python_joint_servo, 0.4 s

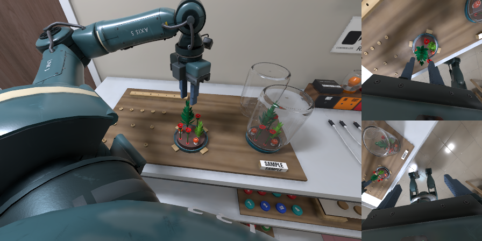R joints 155 13 -126 72 -28 100 -136, 408 -85 1274, 0 0 -100, 0 -100 0, 110. L joints 99 75 -83 119 -80 102 40, 370 327 1016, 1 -1 -100, -9 -100 1, 35. Torso joints 364. Base. Head 47 44. Camera 86 60 1296, 49 52 -70, 73 -69 0
right.servo_j([2.697, 0.222, -2.197, 1.262, -0.492, 1.753, -2.370])
right.gripper.move(0.110)
left.servo_j([1.720, 1.310, -1.442, 2.079, -1.403, 1.772, 0.699])
left.gripper.move(0.035)
torso.move(0.364)
base.move(0.000, 0.000, 0.000)
head.move(0.816, 0.770)

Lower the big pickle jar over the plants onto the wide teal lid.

left.servo_j([1.817, 1.344, -1.348, 1.956, -1.339, 1.977, 0.577])
left.gripper.move(0.088)
